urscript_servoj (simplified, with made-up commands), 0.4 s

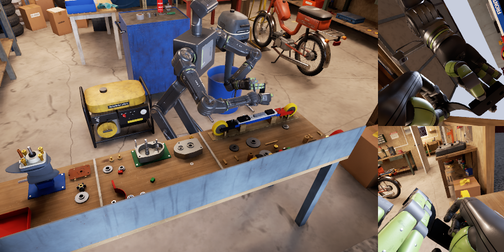R joints 59 32 -76 90 102 -29 18, 480 56 153, -36 71 -61, 86 51 8, 30, tips 16 16 107, 16 78 108, 6 43 74, -10 40 66, -22 39 60. L joints 68 21 -121 115 -57 -107 39, 467 57 235, 89 44 12, -32 80 -51, 0, tips 15 -42 125, 24 -53 126, 7 -54 125, -10 -43 56, -22 -41 51. Torso joints 440. Base. Camera 741 -1437 1089, -36 68 -64, 88 48 1
right: servoj([1.0313, 0.5593, -1.3257, 1.5681, 1.7805, -0.5148, 0.3104])
right: rq_move(175)
right: set_thumb([0.016, 0.016, 0.107])
right: set_index([0.016, 0.078, 0.108])
right: set_middle([0.006, 0.043, 0.074])
right: set_ring([-0.010, 0.040, 0.066])
right: set_little([-0.022, 0.039, 0.060])
left: servoj([1.1916, 0.3741, -2.1078, 2.0099, -0.9937, -1.8662, 0.6866])
left: rq_move(255)
left: set_thumb([0.015, -0.042, 0.125])
left: set_index([0.024, -0.053, 0.126])
left: set_middle([0.007, -0.054, 0.125])
left: set_ring([-0.010, -0.043, 0.056])
left: set_little([-0.022, -0.041, 0.051])
set_torso([0.440])
set_base([0.000, 0.000, 0.0000])

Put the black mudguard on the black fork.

right: servoj([1.0309, 0.5597, -1.3251, 1.5674, 1.7813, -0.5158, 0.3085])
right: rq_move(193)
right: set_thumb([0.017, 0.020, 0.106])
right: set_index([0.017, 0.073, 0.108])
right: set_ring([-0.011, 0.040, 0.066])
right: set_little([-0.021, 0.039, 0.060])
left: set_thumb([0.019, -0.058, 0.119])
left: set_index([0.021, -0.044, 0.122])
left: set_middle([0.005, -0.047, 0.121])
left: set_little([-0.021, -0.041, 0.051])
